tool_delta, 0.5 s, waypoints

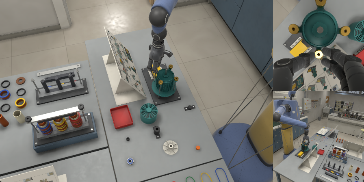R 111 1155 940, 0 100 0, -51 0 -86, 15, tips 0 -20 177, 15 18 178, -15 18 178. Base. Camera 1357, 0 83 56, 100 0 0

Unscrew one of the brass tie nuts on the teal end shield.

R500501502500499610501t500500500i500501500m500500501
